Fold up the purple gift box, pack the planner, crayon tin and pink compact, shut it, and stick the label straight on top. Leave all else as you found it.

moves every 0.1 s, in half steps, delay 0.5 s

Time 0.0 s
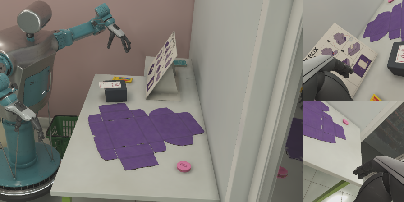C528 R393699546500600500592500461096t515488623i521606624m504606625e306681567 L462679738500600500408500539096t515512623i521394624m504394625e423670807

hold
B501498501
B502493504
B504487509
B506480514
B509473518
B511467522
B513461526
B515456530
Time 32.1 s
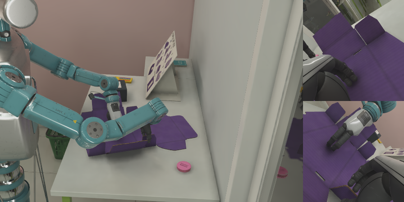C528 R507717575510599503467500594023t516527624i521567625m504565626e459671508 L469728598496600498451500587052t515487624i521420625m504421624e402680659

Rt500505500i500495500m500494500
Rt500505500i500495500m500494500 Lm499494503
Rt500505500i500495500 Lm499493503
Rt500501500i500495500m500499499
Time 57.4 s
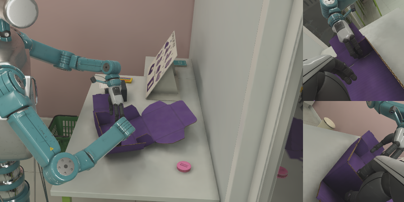C528 R476724565505598519473483595000t514542623i521553624m504553625e439687480 L471711607496600498455500589056t515489624i521419626m504416626e403672666

L522524539t501480496i500513497m500507498
L508540511t500497500i500501500m500501500
L501550494502500499500t500504501i500495501m500498501
L500544490
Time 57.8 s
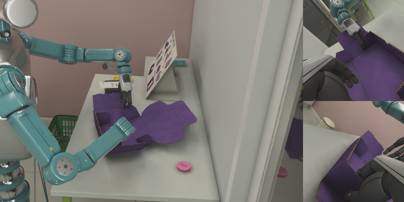C528 R476724565505598520473483595000t515542623i522553624m506553625e439687480 L481703628494600501467498594039t515481625i521427626m504427626e410662666

L501534492m500498500
L501526494
L500522497
L502512499
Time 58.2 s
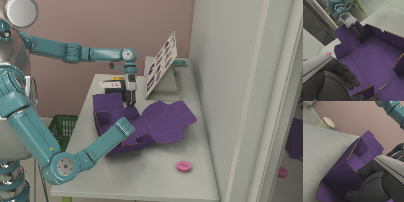C528 R476724565505598520473483595000t515542623i522553624m506553625e439687480 L484709633494600502471496596024t516471623i521434624m504430625e413661663

hold
hold
Lt500496500i500503500m500503500
Lt500494500i500505500m500505500
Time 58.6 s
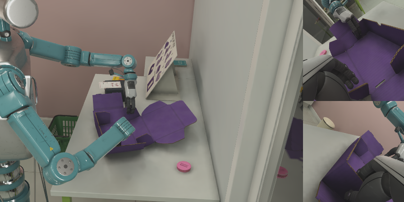C528 R476724565505598520473482595000t515542623i522553624m506553625e439687480 L484716631494600502471496596036t515478625i521428625m504428625e413664660

Lt500494500i500505500
Rt506532482i497479489m499484490 Lt500494500i500506500m500505500
Lt500495500i500506500m500505500
Lt500495500i500506500m500505500
Lt500496500i500506500m500505500
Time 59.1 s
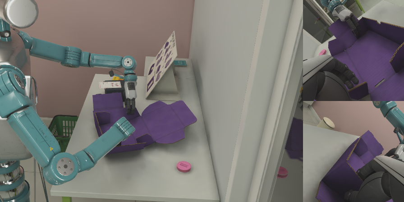C528 R476724565505598520473482595000t515542623i522553624m506553625e439687480 L484717631494600502471496596033t515477625i521429626m504429625e413665660

Lt500495500i500506500m500505500
Lt500495500i500506500m500505500
Lt500495500i500506500m500505500
Lt499495500i500506500m500505500
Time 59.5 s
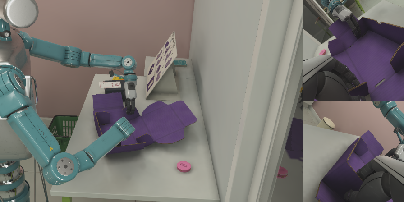C528 R476724565505598520473482595000t515542623i522553624m506553625e439687480 L484717631494600502471496596019t515470625i521436626m504435625e413665660

Lt499495500i500506500m500505500
Lt500498500i500502499m500505500
Lt501491498i500507498m500502499
L500502500t503476490i499515493m500506496
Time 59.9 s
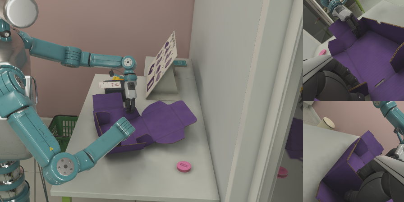C528 R476724565505598520473482595000t515542623i522553624m506553625e439687480 L484717631494600502471496596007t516464625i521443626m504441625e413665660

Lt505463480i498523488m501510493
Lt505460477i496526485m501512493
Rt507532483 Li495527485m501513493
Lt505463479i496528485
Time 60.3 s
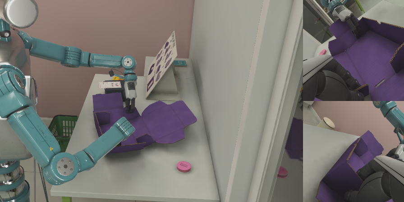C528 R476724565505598520473483595000t515542623i522553624m506553625e439687480 L484717631494600502471496596001t515463626i521448626m504445626e413665660

hold
L496504501504500495500
L489508498506500488500
L481508494508500477500
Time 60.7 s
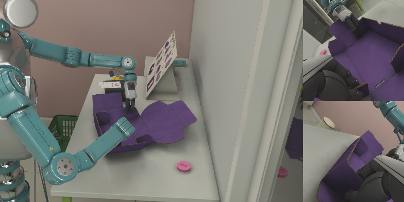C528 R476724565505598520473482595000t515542623i522553624m506553625e439687480 L484717631494600502471496596000t515459624i522448626m505446625e413665660

L477510492510502467500
L471512492514502459500e427526553
L467516490517502452500
L464520489515502446500t506462478m497512494
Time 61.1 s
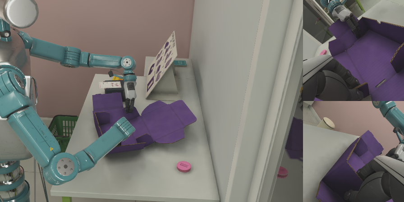C528 R476724565505598520473482595000t516541623i522553624m506553625e439687480 L483717631497600503470496595000t516459624i522448626m508446624e412665661

L464526489511502444500
L467528490505502446500
L468530491498500454500m501511495
Rm500483489 L474532495493500470500
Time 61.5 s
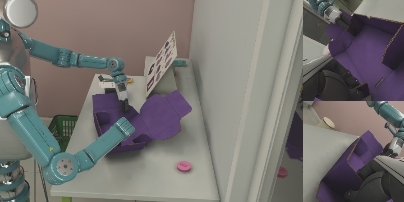C528 R476724565505598520473482595000t515541623i522553624m506553625e439687480 L480717629523597511470496595000t516459624i522448626m508447624e400670670

L478530497488500484500
L482530496487500492500
Rm502486491 L483532498488498497500
L487532500494498495500
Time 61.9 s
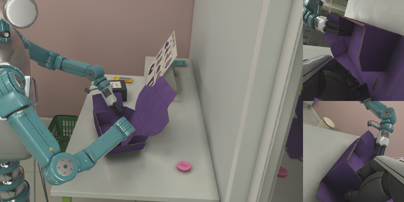C528 R476724565505598520473482595000t516541623i522553624m506553625e439687480 L474719627558580515470503595000t514459624i522449626m502447625e381676678

Rm503487492 L492530499500498490500t510463479m503513494
Rm504489493 L493526498503498490500
L495524496504498495500
Rm503487492 L495522494502498499500
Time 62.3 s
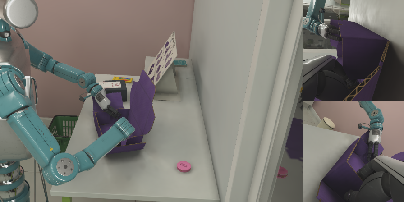C528 R476724565505598520473483595000t515541623i521553624m502553624e439687479 L470723626569572509471516594000t513459624i522449626m502445625e370680679

Rm502485490 L497522492501498502500i496528484m499514492
L496522495
Rm503487492
L496520498
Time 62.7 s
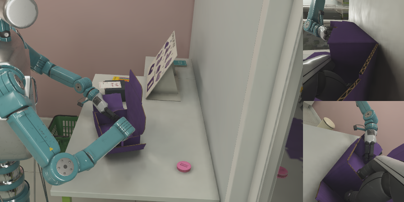C528 R476724565505598519473483595000t515541623i521553624m503553625e439687480 L469725625575565510472518594000t513458624i522448626m506445625e367682677

hold
Lt511463479m496514493
Rt506526487i498483492m504489494
R498506501t502510496i499493497m502496498
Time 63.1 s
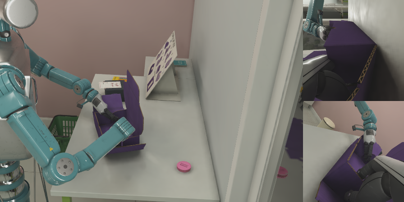C528 R476724565505598519473483595000t515541623i521553624m501553624e439687480 L469725625575565511471518594000t514458624i522448626m508446625e365684676

R498500501t500499500i500501500m499500500 Lm504512494
R498500501m497501500
R500498500
R502478499500500497500t500500499i500501500 Lt512463479m500514493
R500452497502498493500t500497500i500503500m500503499
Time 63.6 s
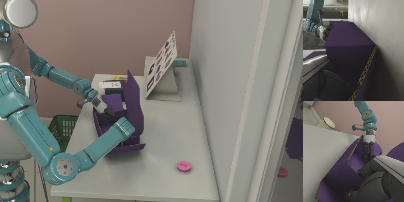C528 R476724565505598519473483595000t515541623i522553625m503553625e439687480 L469726624575565511471518594000t512458624i521449626m500445625e365684675

R499436496502498496500t500490500i500511500m501511499
R501432494500498503500t501483500i500516500m501515500
R511428482502500509500t501481501i500519501m502517501
R522426466507504512500t500481501i499519501m502518501
